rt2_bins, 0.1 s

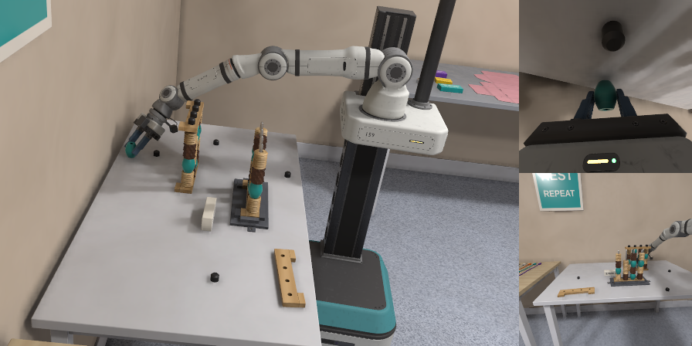R 212 -836 39, 48 -47 -74, 70 71 0, 40. Base. Camera 1951 -324 916, -89 -3 -46, -10 99 12

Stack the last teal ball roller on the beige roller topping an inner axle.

0 128 128 142 128 128 128 184 128 128 128
